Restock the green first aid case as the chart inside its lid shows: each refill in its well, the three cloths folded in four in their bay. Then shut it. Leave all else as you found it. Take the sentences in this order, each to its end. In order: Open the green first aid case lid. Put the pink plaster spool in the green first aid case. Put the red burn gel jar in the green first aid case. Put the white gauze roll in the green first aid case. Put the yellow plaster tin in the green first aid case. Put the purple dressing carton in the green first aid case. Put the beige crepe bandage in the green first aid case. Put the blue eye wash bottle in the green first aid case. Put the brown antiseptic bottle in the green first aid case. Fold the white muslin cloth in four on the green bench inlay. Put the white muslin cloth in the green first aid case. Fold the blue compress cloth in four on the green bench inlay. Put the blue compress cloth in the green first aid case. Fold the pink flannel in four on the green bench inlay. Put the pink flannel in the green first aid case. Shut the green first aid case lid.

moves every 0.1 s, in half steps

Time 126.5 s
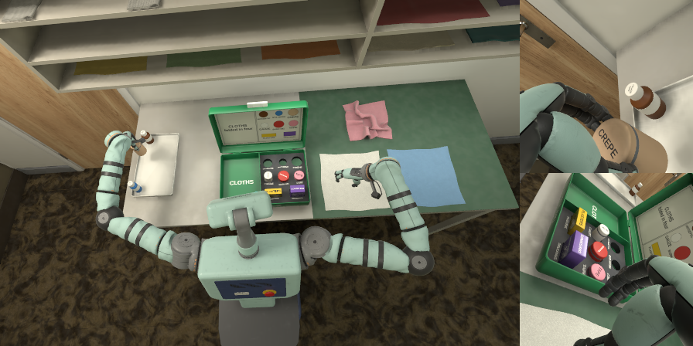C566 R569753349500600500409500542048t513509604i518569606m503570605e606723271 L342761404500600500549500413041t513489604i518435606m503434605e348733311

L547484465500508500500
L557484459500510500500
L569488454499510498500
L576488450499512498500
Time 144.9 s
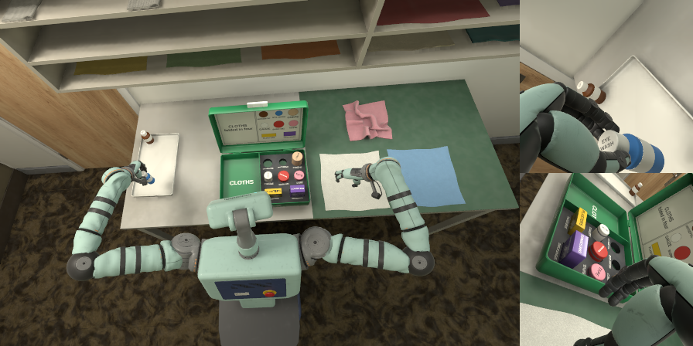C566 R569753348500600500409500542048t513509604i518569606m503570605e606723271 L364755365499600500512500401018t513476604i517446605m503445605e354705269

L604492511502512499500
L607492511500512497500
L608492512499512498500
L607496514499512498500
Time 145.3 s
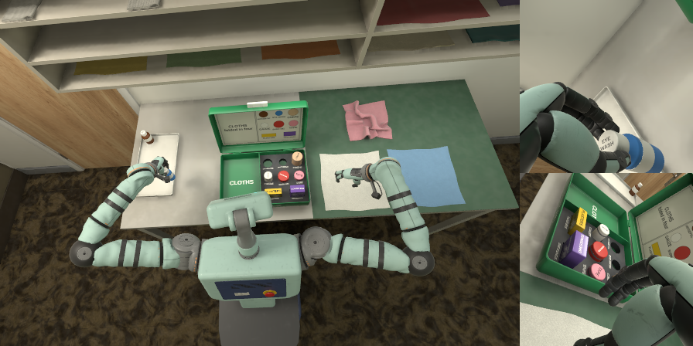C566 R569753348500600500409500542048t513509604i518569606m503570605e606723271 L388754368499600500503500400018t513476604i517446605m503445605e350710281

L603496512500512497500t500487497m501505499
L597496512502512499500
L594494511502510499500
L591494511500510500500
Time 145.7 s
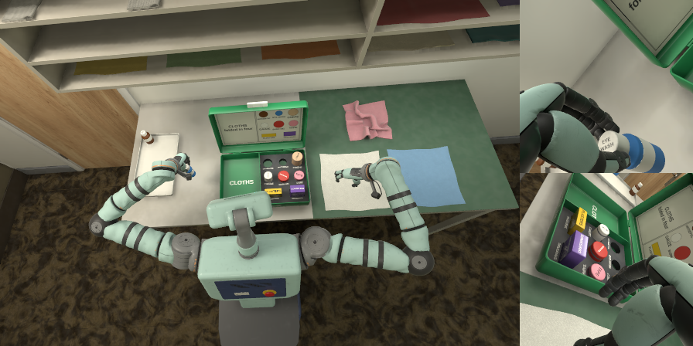C566 R569753349500600500409500542048t513509604i518569606m503570605e606723271 L410753371500600500495500400018t512476605i518446605m504445605e348729308

L590496512500512500500
L593498513500512500500
L594498514502512499500
L597498517502512499500
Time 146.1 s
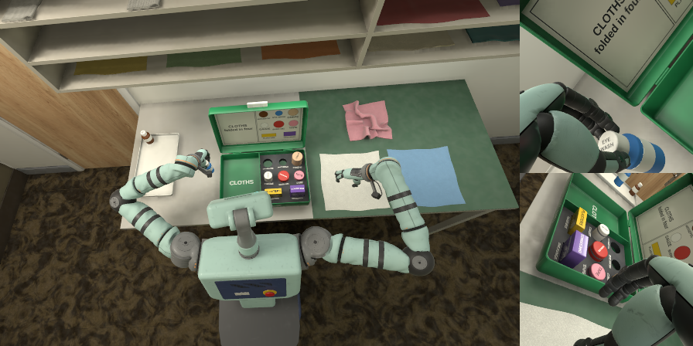C566 R569753348500600500409500542048t513509604i518569606m503570605e606723271 L431753375500600500486500401018t512476605i518446605m504445605e359732330

L599498517502514499500
L604498519502514499500
L604498519500514497500e587512568
L601498519500514497500e591516559
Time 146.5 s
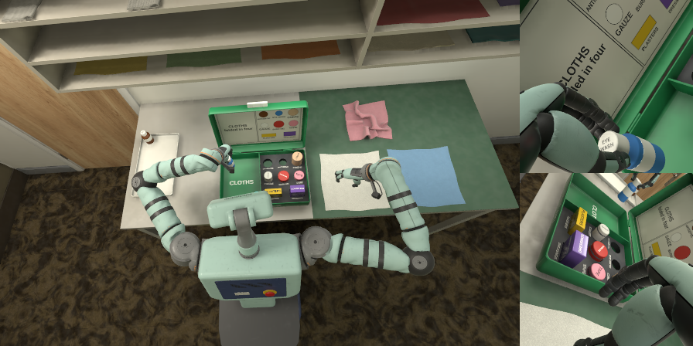C566 R569753349500600500409500542048t513509604i518569606m503570605e606723271 L454753379499600500476500403018t512476605i518446605m504445605e378732347

L601500519502514499500e591518551
L599502520502514499500
L595500521500514497500t502487496m500505498
L588500519500512497500
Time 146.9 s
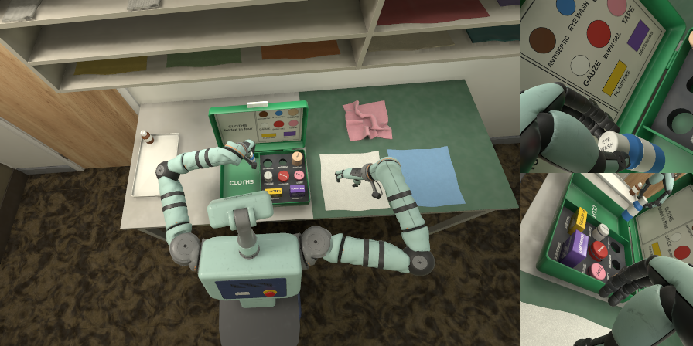C566 R569753349500600500409500542048t513509604i518569606m503570605e606723271 L477754384499600499465499406018t512476605i518446605m504445605e398734356

L584500518503512497500
L578500517503512497500
L572502517500510497500e570520508
L563502515500508497500e564520503
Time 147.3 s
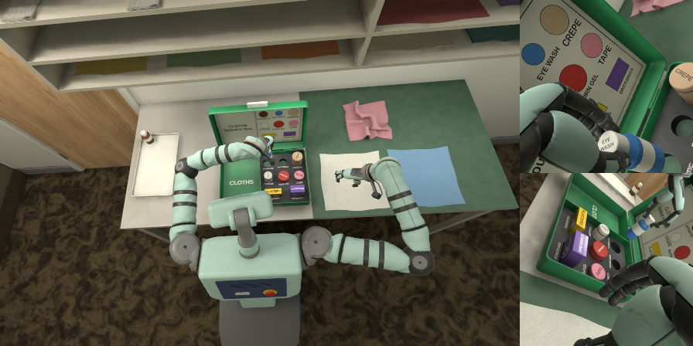C566 R569753348500600500409500542048t513509604i518569606m503570605e606723271 L495755388499600500458499409018t512476604i518446605m503445605e416735359

L553502513500508497500
L543502510
L532504507503504497500
L521508503
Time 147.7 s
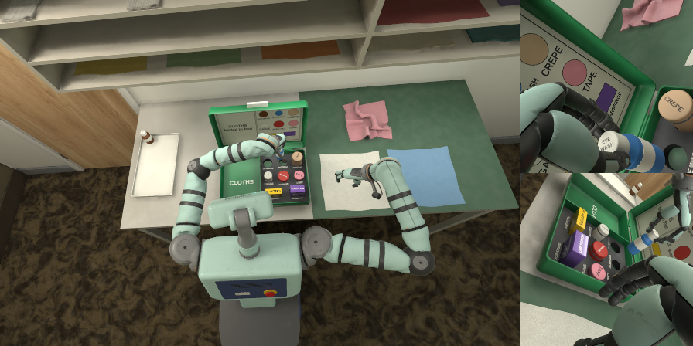C566 R569753348500600500409500542048t513509604i518569606m503570605e606722271 L506756390499600500453500412018t512476604i518446605m503445605e426737359

L513520502
L507542502
L503554500
L502548499
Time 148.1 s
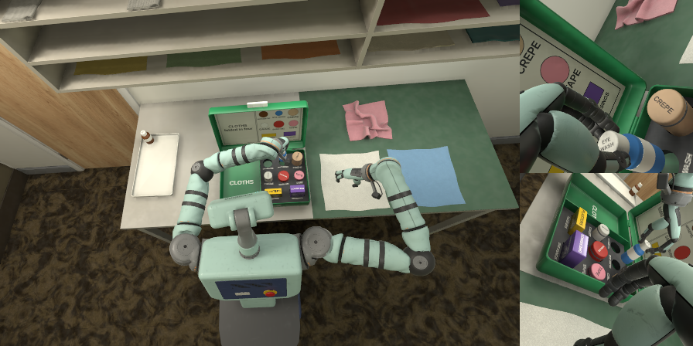C566 R569753348500600500409500542048t513509604i518569606m503570605e606722271 L509765391500600500453500412018t512476604i518446605m503445605e427743359

L500534497
L499514496
L497500497
hold
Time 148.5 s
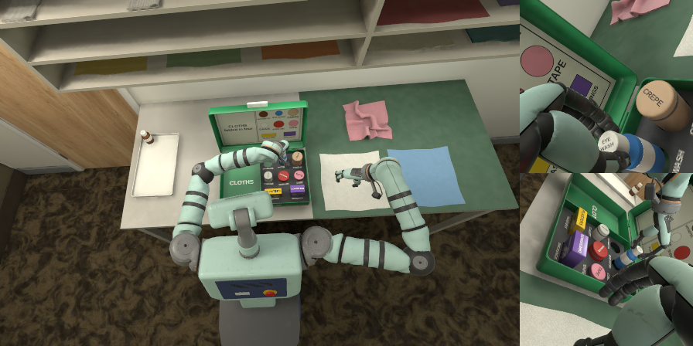C566 R569753348500600500409500542048t513509604i518569606m503570605e606722271 L509770391500600500453500412018t512476604i518446605m503445605e427746359

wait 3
L497496497
hold
hold
L497496497
L496498495
L496502495
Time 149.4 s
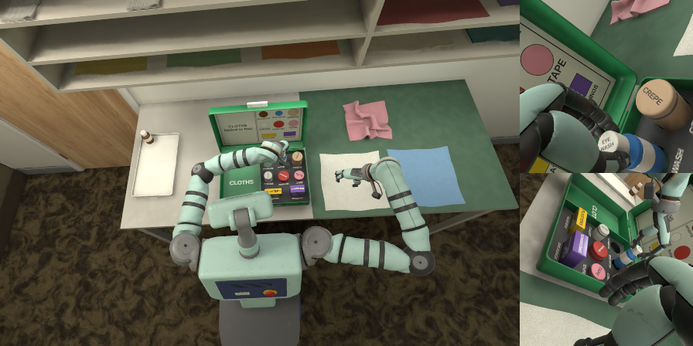C566 R569753348500600500409500542048t513509604i518569606m503570605e606722271 L509770390500600500453500412018t512476604i518446605m503445605e426746359

L497506497
L499508498
L497508497
L497510497t503487496
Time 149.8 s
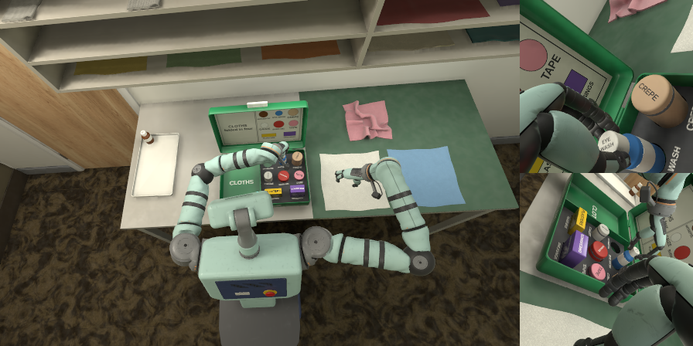C566 R569753348500600500409500542048t513509604i518569606m503570605e606722271 L509773390500600500453500412018t512476604i518446605m503445605e426748359

L499510498
L499512498
L497514497
L497512497
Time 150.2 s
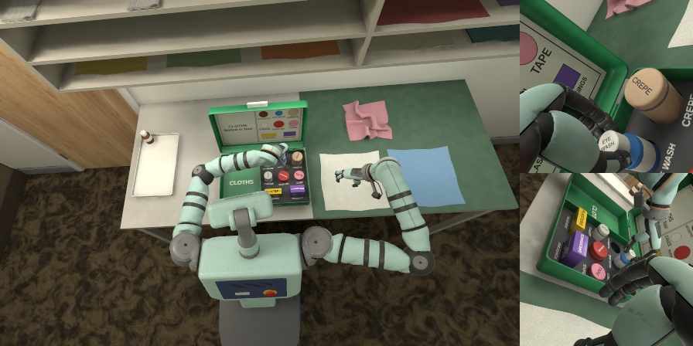C566 R569753348500600500409500542048t513509604i518569606m503570605e606722271 L509776391500600500453500412018t514476604i518446605m503446605e426750358

L497508497
hold
hold
L499498498t500487496
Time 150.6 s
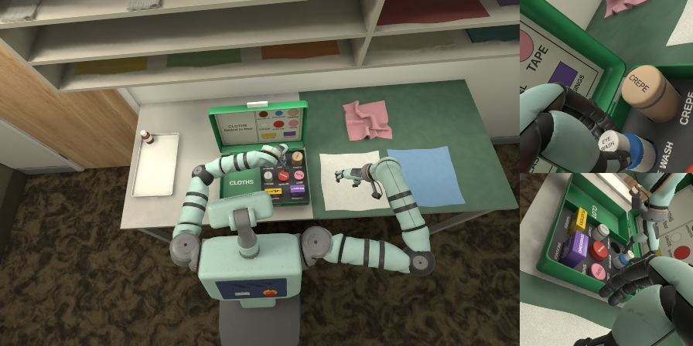C566 R569753348500600500409500542048t513509604i518569606m503570605e606722271 L509777390500600500453500412018t514476604i518446605m503446605e425751358

hold
Lt500490497i500507498m500504498
Lt500497499i500502499m500501499
Lt501500500i500499500m500499500
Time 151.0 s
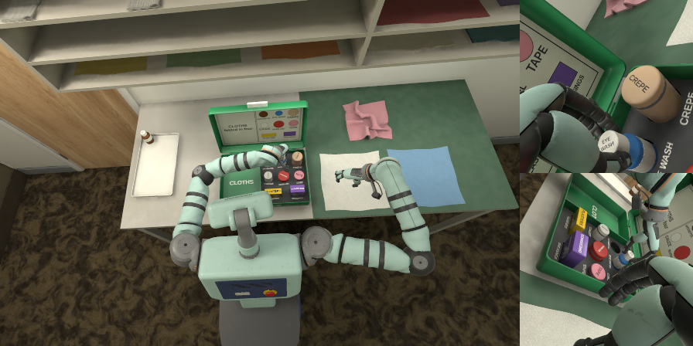C566 R569753348500600500409500542048t513509604i518569606m503570605e606722271 L509777390500600500453500412019t513477604i518446605m503445605e426751358

Lt501501500i500498500m500498500
Lt500502500i500498500m500498500
Lt500502500i500498500m500498500
Lt500506500i500494500m500495500
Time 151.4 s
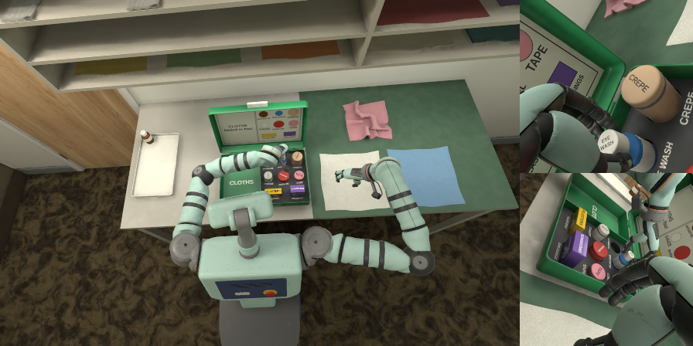C566 R569753349500600500409500542048t513509604i518569606m503570605e606722271 L509778390500600500453500412024t514479604i518443605m503443605e426751358

Lt500506500i500492500m500493500
Lt499505500i500494500
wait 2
Lt500501500
hold
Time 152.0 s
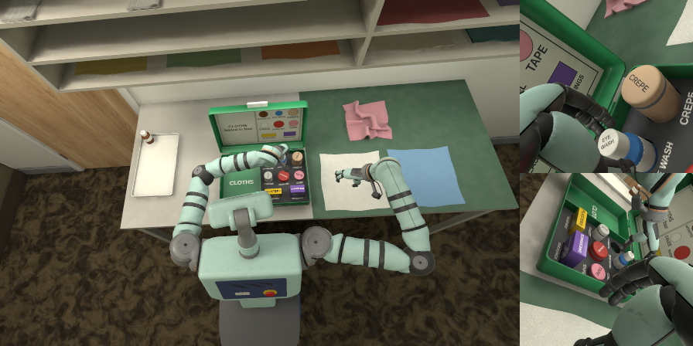C566 R569753348500600500409500542048t513509604i518569606m503570605e606722271 L509778390500600500453500412036t513485604i518436605m503436605e426751358

L497488497
L497480497
L499468498
L499462498
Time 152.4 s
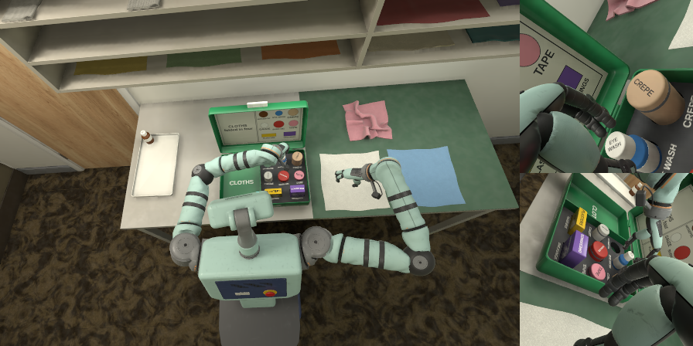C566 R569753348500600500409500542048t513509604i518569606m503570605e606722271 L509774391500600500453500412036t513485604i518436605m503436605e426748358

L497472497
hold
hold
hold
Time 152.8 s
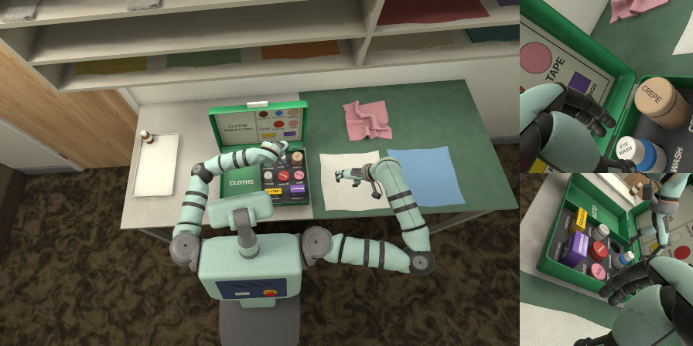C566 R569753348500600500409500542048t513509604i518569606m503570605e606722271 L509771391500600500453500412036t513485604i518436605m503436605e426746359

L486484496
L469474492
L450478488
L434484485500498500500
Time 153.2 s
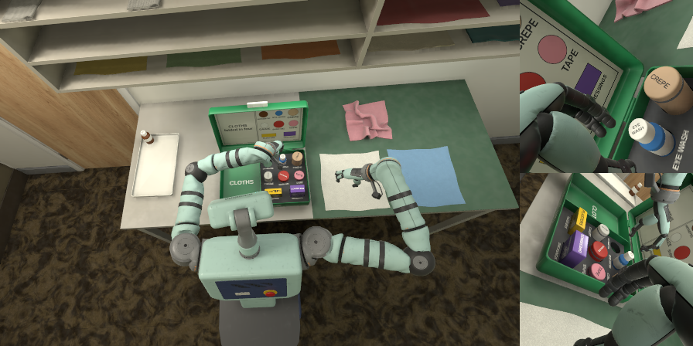C566 R569753348500600500409500542048t513509604i518569606m503570605e606722271 L501767389500600501453501412036t513485604i518436605m503436605e420745359

L426490484498494501500
L425494483498492501500e435504495
L422494483498490501500e433504492
L418494481498488501500
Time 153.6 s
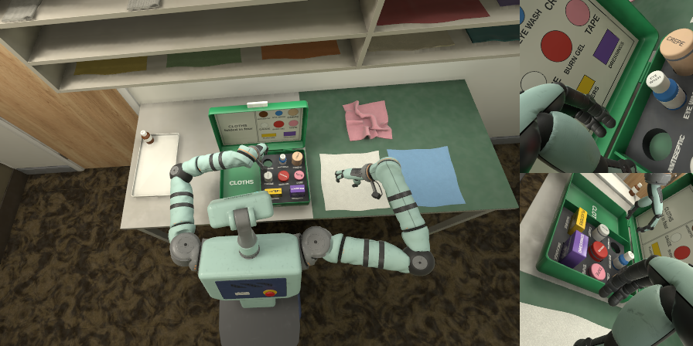C566 R569753349500600500409500542048t513509604i518569606m503570605e606723271 L484766385500600501459501409036t513485604i518436605m503436605e405745358

L415494481498486501500
L415494481498484501500
L414494479498482501500
L414496479498482501500e431492469
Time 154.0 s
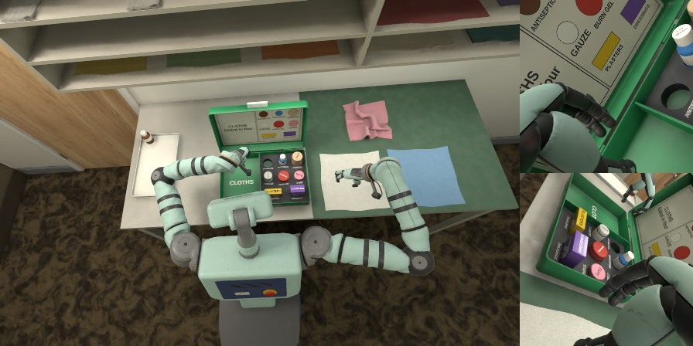C566 R569753348500600500409500542048t513509604i518569606m503570605e606723271 L465765381500600501471501404036t513485604i518436605m503436605e388742353

L412496481498480501500
L411496482498478501500
L412496483498478501500
L412496483498480501500
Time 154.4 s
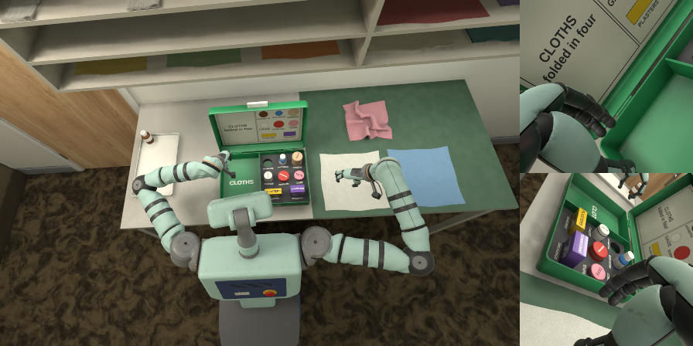C566 R569753348500600500409500542048t513509604i518569606m503570605e606723271 L446765378500600501486501401036t513485604i518436605m503436605e372739344

L415496484500480500500e440492446
L416498485500480500500e443496443
L416498488498482501500e448492439
L417496489498482501500e454488437
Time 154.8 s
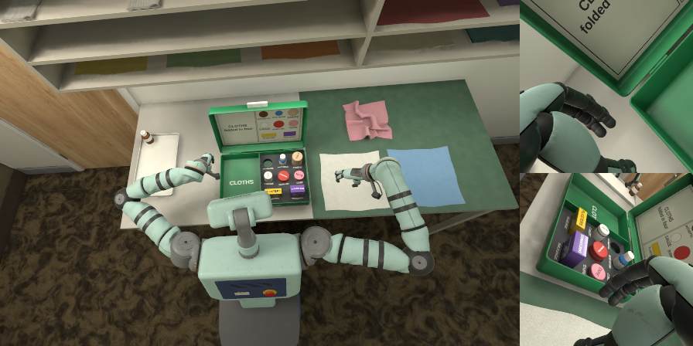C566 R569753349500600500409500542048t513509604i518569606m503570605e606723271 L428765375500600501500501400036t513485604i518436605m503436605e359737330

L420496490498484501500
L423498493498486501500
L423498500500486500500
L424498510500486500500
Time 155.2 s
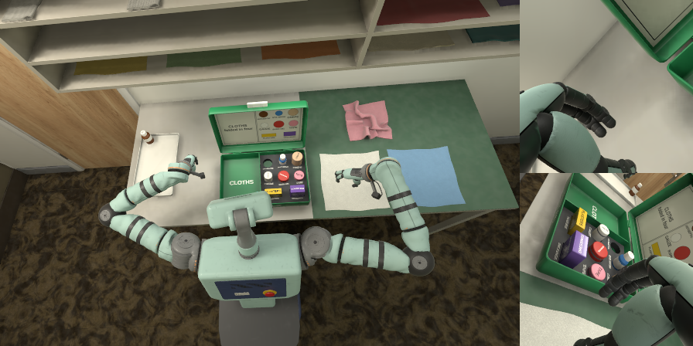C566 R569753348500600500409500542048t513509604i518569606m503570605e606723271 L410765375501600500512500401036t513485604i518436605m503436605e350733314

L420498521500486500500
L418498531501488502500
L415496539501488502500
L414496547500486500500
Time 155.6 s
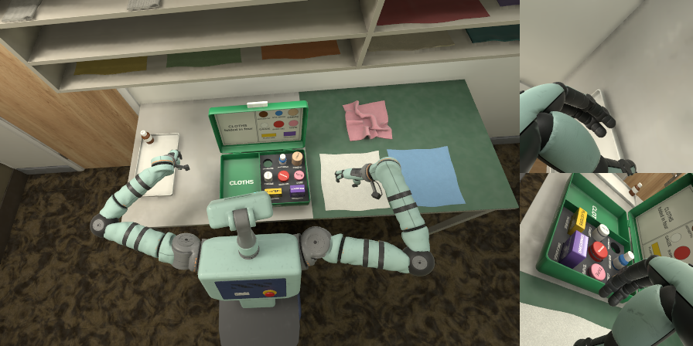C566 R569753348500600500409500542048t513509604i518569606m503570605e606723271 L392765383501600500521500402036t513485604i518436605m503436605e347730304

L414498556501486502500
L413498562501486502500
L416498565501488502500
L418498568501488502500
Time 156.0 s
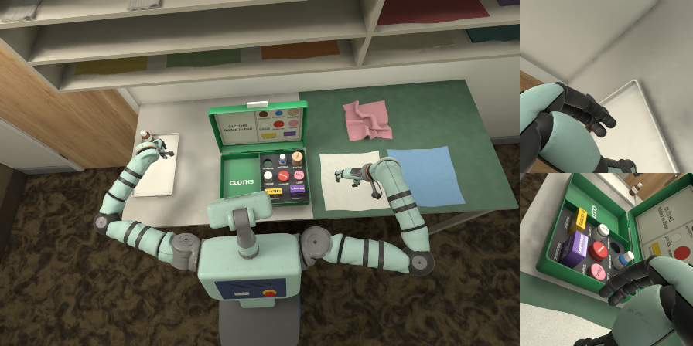C566 R569753348500600500409500542048t513509604i518569606m503570605e606723271 L373765397501600499531499405036t513485604i518436605m503436605e347733307

L421498571501488502500
L424498571501488502500
L430500568503490503500
L435498566503490503500
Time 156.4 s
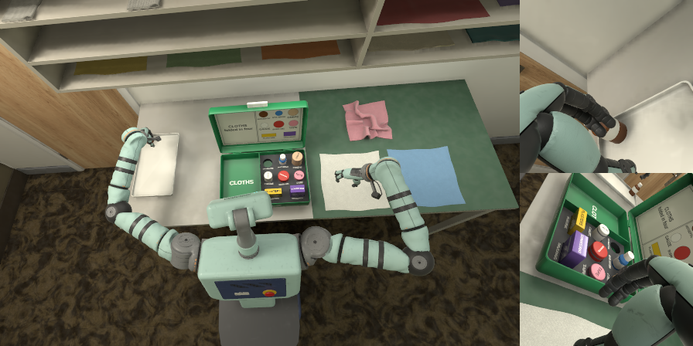C566 R569753349500600500409500542048t513509604i518569606m503570605e606723271 L355766413501600499538499408036t513485604i518436605m503436605e351739318

L440498562501490502500
L446498557503492503500
L455498549503494503500
L463498543503494503500
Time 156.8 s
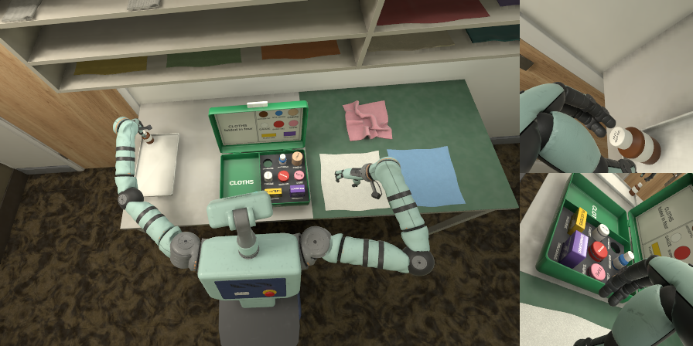C566 R569753349500600500409500542048t513509604i518569606m503570605e606723271 L343766425501600499544499410036t513485604i518436605m503436605e360741331

L472498532
L481498521501498502500
L491504511501498502500
L497514503
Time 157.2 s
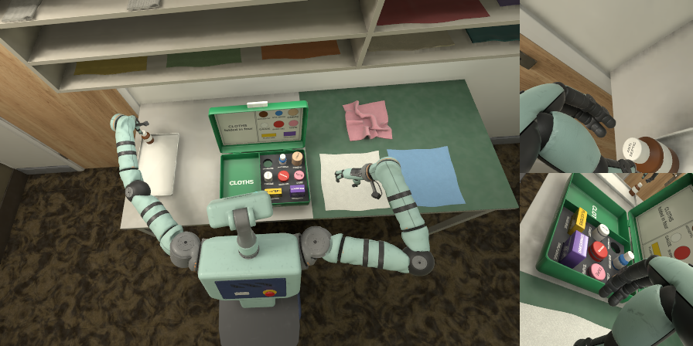C566 R569753348500600500409500542048t513509604i518569606m503570605e606723271 L339767429500600500545500411036t513485604i518436605m503436605e366740338

L497530500
L497542497
L499540496
L500528497
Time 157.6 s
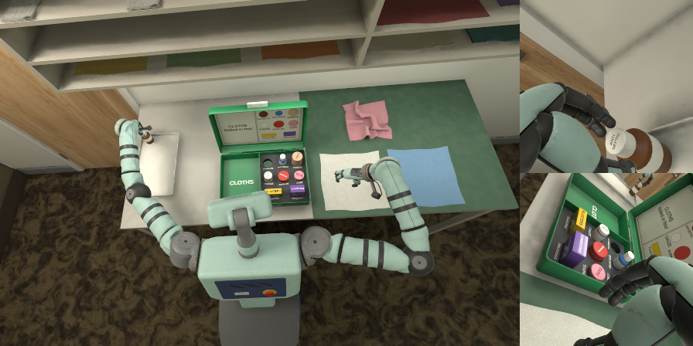C566 R569753348500600500409500542048t513509604i518569606m503570605e606723271 L338776429500600500545500411036t513485604i518436605m503436605e365744337

L500512497
hold
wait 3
L503498497
L505498496
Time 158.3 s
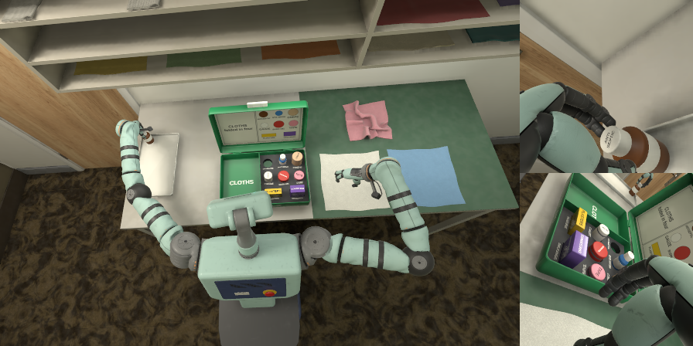C566 R569753348500600500409500542048t513509604i518569606m503570605e606723271 L338777429500600500545500411036t513485604i518436605m503436605e365745337

hold
hold
hold
Lt500495500i500505500m500504500
hold
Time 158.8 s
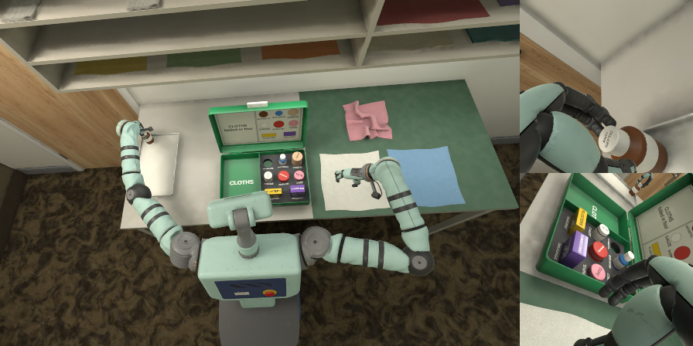C566 R569753348500600500409500542048t513509604i518569606m503570605e606723271 L339777429500600500545500411033t513483604i518438605m503438605e365745337

Li500505500m500504500
Lt500496500i500505500m500504500
Lt500496500i500505500m500504500
Li500505500m500504500
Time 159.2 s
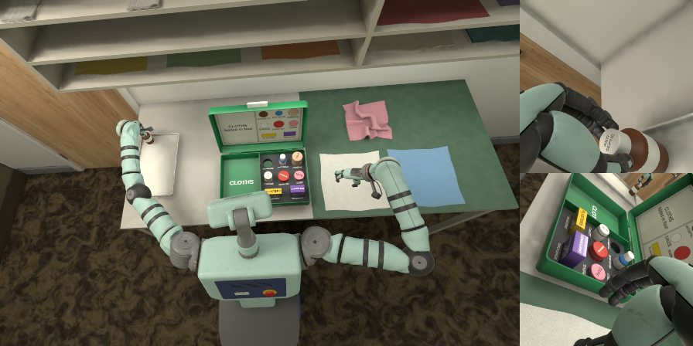C566 R569753348500600500409500542048t513509604i518569606m503570605e606723271 L339777429500600500545500411023t513479604i518444606m503443605e365745337

Lt500496500i500506500m500504500
Lt500501500i500501500m500504500
Lm500504500
Li500499499m500504500
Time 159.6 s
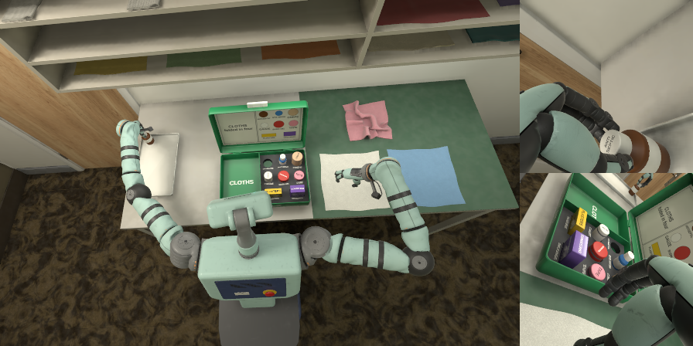C566 R569753348500600500409500542048t513509604i518569606m503570605e606723271 L339777429500600500545500411021t513480605i518445606m503447605e365745337

Lt500496499i500504499m501500500
Lt500490498i499507498m500500499
hold
Lt501490498i499507499m500502499
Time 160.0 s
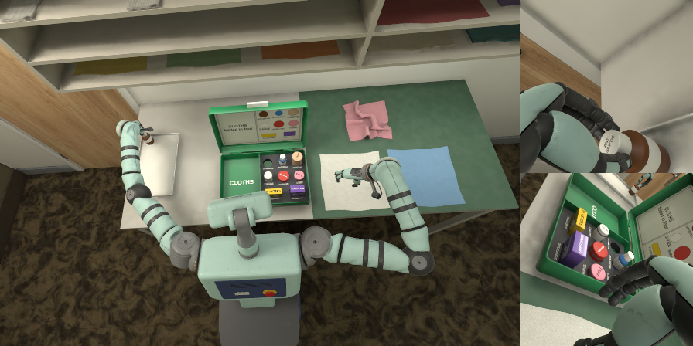C566 R569753348500600500409500542048t513509604i518569606m503570605e606723271 L339777429500600500545500411019t512478604i518446605m503446605e365745337

Lt501490498i500507498m500503499
hold
hold
L502478496
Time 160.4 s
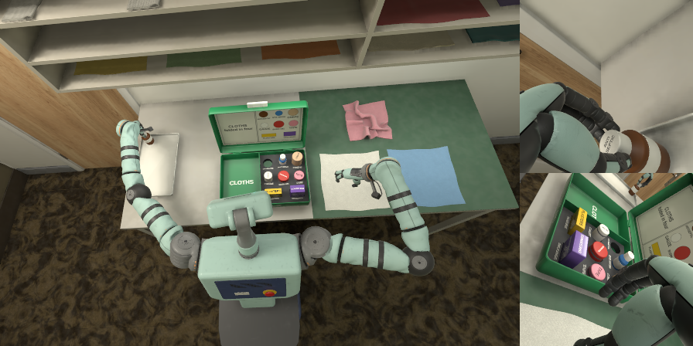C566 R569753348500600500409500542048t513509604i518569606m503570605e606723271 L339777429500600500545500411019t512478604i518446605m503447605e365745337

L502456496
L502434496
L505422496
L506432495t502488497i499509498
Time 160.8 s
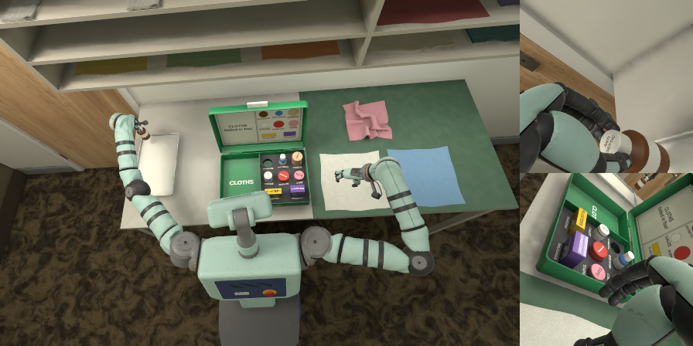C566 R569753348500600500409500542048t513509604i518569606m503570605e606723271 L339763429500600500545500411019t512478604i518446605m503447605e366739338

L506452492t502487496i499509497m501503499
L511470485t502486496i499510497
L519482479500502500500
L525488468500504500500m500504499
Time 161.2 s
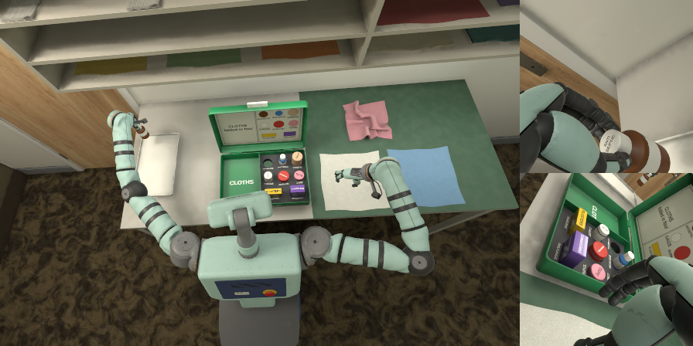C566 R569753349500600500409500542048t513509604i518569606m503570605e606723271 L342758426499600500545500411018t512477604i518446605m504447605e364737336

L534486457500504500500
L544486447500506500500e460500450
L551488440499508498500
L559490434499508496500
